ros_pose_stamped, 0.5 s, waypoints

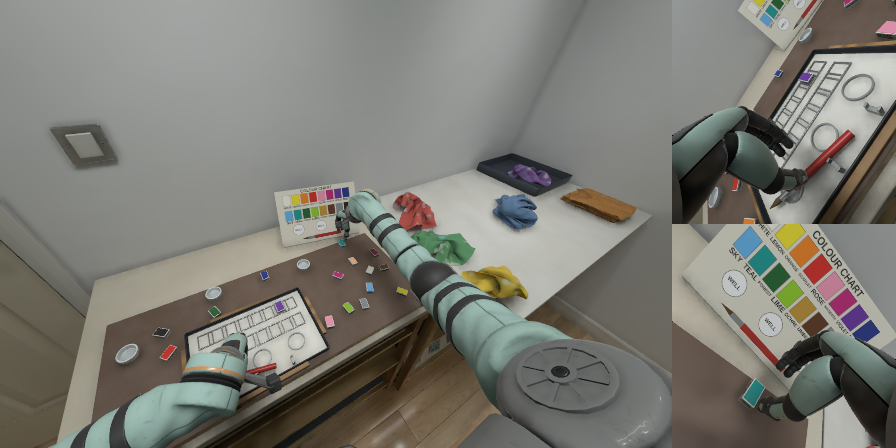R 654 -404 78, 0 0 -100, 99 -13 0, 37, tips 13 15 104, 18 64 105, 4 64 105. L 384 -1 82, 1 4 -100, -97 22 0, 27, tips 12 -20 105, 18 -59 105, 3 -59 105. Base. Camera 114 -44 627, 67 -41 -62, -49 -87 4
right_pose: {position: {x: 0.6536, y: -0.4036, z: 0.0783}, orientation: {x: -0.751, y: -0.661, z: 0.000, w: 0.001}}
right_gripper: {position: 0.0368}
right_thumb: {thumb_x: 0.0129, thumb_y: 0.0147, thumb_z: 0.1045}
right_index: {index_x: 0.0180, index_y: 0.0639, index_z: 0.1053}
right_middle: {middle_x: 0.0035, middle_y: 0.0644, middle_z: 0.1055}
left_pose: {position: {x: 0.3836, y: -0.0012, z: 0.0821}, orientation: {x: -0.623, y: 0.782, z: 0.012, w: 0.018}}
left_gripper: {position: 0.0270}
left_thumb: {thumb_x: 0.0125, thumb_y: -0.0197, thumb_z: 0.1046}
left_index: {index_x: 0.0180, index_y: -0.0593, index_z: 0.1052}
left_middle: {middle_x: 0.0032, middle_y: -0.0593, middle_z: 0.1051}
base: {forward: 0.0000, left: 0.0000, turn_left: 0.000}

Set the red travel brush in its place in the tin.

right_pose: {position: {x: 0.6539, y: -0.4045, z: 0.0776}, orientation: {x: -0.751, y: -0.661, z: 0.000, w: 0.001}}
right_gripper: {position: 0.0365}
right_thumb: {thumb_x: 0.0130, thumb_y: 0.0146, thumb_z: 0.1045}
right_index: {index_x: 0.0181, index_y: 0.0636, index_z: 0.1053}
right_middle: {middle_x: 0.0037, middle_y: 0.0636, middle_z: 0.1052}
left_pose: {position: {x: 0.3857, y: -0.0036, z: 0.0377}, orientation: {x: -0.624, y: 0.781, z: 0.014, w: 0.017}}
left_thumb: {thumb_x: 0.0126, thumb_y: -0.0199, thumb_z: 0.1046}
left_index: {index_x: 0.0180, index_y: -0.0593, index_z: 0.1051}
left_middle: {middle_x: 0.0033, middle_y: -0.0588, middle_z: 0.1051}
